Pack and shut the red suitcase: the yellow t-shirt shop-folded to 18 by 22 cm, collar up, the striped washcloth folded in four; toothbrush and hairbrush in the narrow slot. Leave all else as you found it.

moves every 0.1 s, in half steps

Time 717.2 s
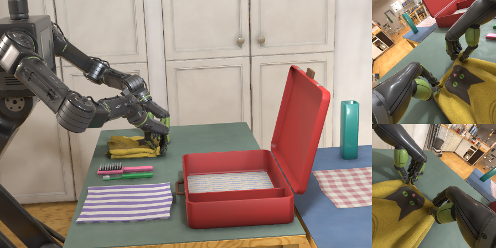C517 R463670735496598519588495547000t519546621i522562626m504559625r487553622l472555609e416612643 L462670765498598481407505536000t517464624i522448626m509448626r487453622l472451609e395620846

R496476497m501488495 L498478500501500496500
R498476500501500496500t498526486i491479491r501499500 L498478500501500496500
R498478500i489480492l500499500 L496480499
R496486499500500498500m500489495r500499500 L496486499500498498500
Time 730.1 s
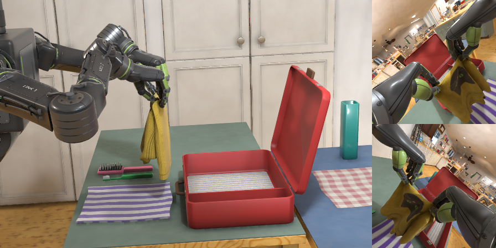C517 R475604633523595521584470545000t517548621i518563627m503553625r488549622l472552609e439586537 L473604663525595483411530533000t517463624i522448626m509448626r487453622l472451609e422598747

R520502500502502482500 L520504500502498482500
R524504501502502480500 L524506503502498480500
R526504501502502480500 L524504501500498480500
R526504501502504478500 L526504503500498478500
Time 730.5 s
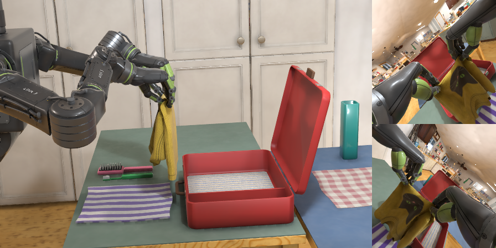C517 R481605633535591521580459544000t517548621i518563627m503553625r488549622l472552609e438589537 L479605663538591484415541532000t517463624i522448626m509448626r487453622l472451609e420601747

R524506501500504478500 L524506503500498478500
R524504501500502478500 L524506503500498478500
R524504501502502480500 L524506501502500480500
R524510501501502486500 L524510501501500486500
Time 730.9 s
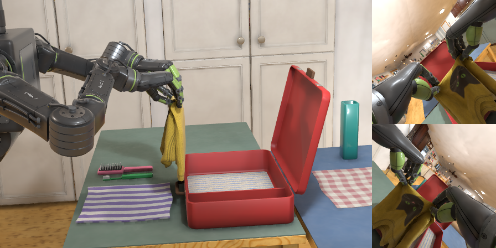C517 R487606634550584521573446542000t517548620i518563627m503553625r488549622l472552609e437594537 L486606663552584485422554532000t517463624i522448626m509448627r487453622l472451609e417605747

R524516501500502490500 L524514501500498490500
R524516501502502492500 L524518503500498492500
R524516501502502492500 L524518503500500492500
R524516501502500492500 L524516501500500492500
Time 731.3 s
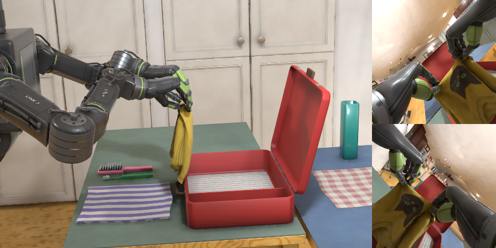C517 R492610634555581521570442541000t517548620i518563627m503553625r488549622l472552609e436598538 L491610664557581485425559532000t517463624i522448626m509448627r487453622l472451609e416609746

R524516501502500492500e498508502 L524514501500500492500
R525516499502502492500 L524516503502498492500
R524516501502502492500 L524518503502498492500
R524518501500500492500 L524516501500500492500
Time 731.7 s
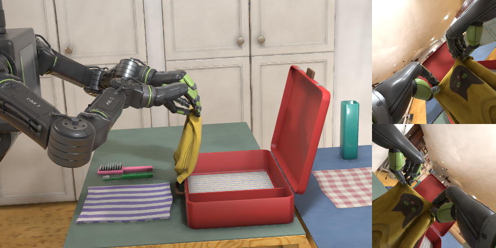C517 R499614634560577521567437540000t517548620i518563627m503553625r488549622l472552609e436601539 L498614664562577486429563532000t517463624i522447626m509448627r487453622l472451609e415612744

R524516501500500492500 L524516501499500494500
R522518500 L522518502
R520518500502500500500 L520520502e505500495
R520518500501500504500 L520520502500500502500e507498495
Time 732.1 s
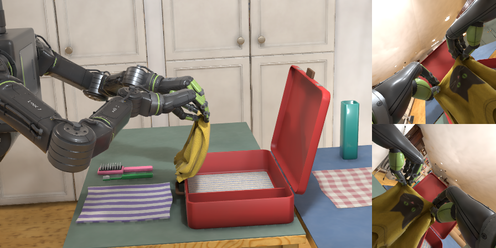C517 R505619635562575522565435540000t517548620i518563627m503553625r488549622l472552609e435603541 L503619664564575486431565531000t517463624i522447626m509448627r487453622l472451609e415614743

R520520500 L522518502
R520520502500500502500 L522518502500500502500
R520520502500500502500 L520520502499500504500
R520520500500500502500 L520518502
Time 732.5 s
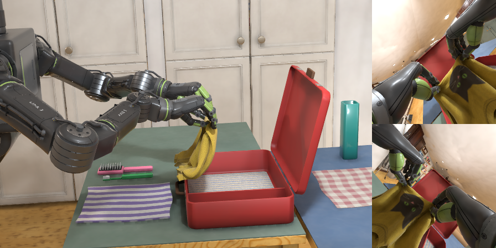C517 R510624635560577521566437540000t517548620i518563627m503553625r488549622l472552609e436605543 L508624665562577486429563531000t517463624i522448626m509448627r487453622l472451609e416615741

R520520500499500504500 L520518502502500502500
R520520500 L520520502502500502500
R522518500500500502500 L520520502500500502500
R522520500 L520520502500500502500
